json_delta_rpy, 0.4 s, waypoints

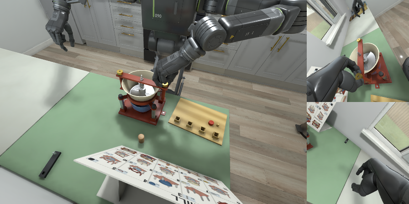R 413 -373 231, 0 0 -100, 100 -1 0, 16, tips 15 25 124, 15 69 125, 7 44 74, -10 40 66, -21 39 60. L 462 113 202, 0 0 -100, -36 93 0, 15, tips 17 -32 124, 22 -61 125, 5 -62 125, -10 -42 56, -22 -42 51. Base. Camera 866 191 562, -62 -19 -76, -32 95 3

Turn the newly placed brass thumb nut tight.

{"right": {"position": {"x": 0.0, "y": -0.2, "z": 0.0}, "thumb": {"thumb_x": -0.1, "thumb_y": 0.1, "thumb_z": 0.0}, "index": {"index_x": 0.4, "index_y": -0.2, "index_z": -0.2}, "middle": {"middle_x": -0.1, "middle_y": 0.2, "middle_z": -1.4}, "ring": {"ring_x": 0.0, "ring_y": 0.0, "ring_z": -0.1}, "little": {"little_x": 0.3, "little_y": -0.1, "little_z": 0.1}}, "left": {"position": {"x": 2.1, "y": -0.1, "z": 0.2}, "rotation": {"roll": 0.1, "pitch": 0.1, "yaw": -7.5}, "grip": 0.01, "thumb": {"thumb_x": -2.4, "thumb_y": -31.9, "thumb_z": -15.0}, "index": {"index_x": -0.5, "index_y": 16.1, "index_z": -6.5}, "middle": {"middle_x": 0.4, "middle_y": 14.5, "middle_z": -7.0}, "ring": {"ring_x": -0.1, "ring_y": -0.1, "ring_z": -0.2}, "little": {"little_x": 0.6, "little_y": 0.5, "little_z": 0.1}}, "base": {"forward": 0.1, "left": -0.1, "turn_left": 0.0}}
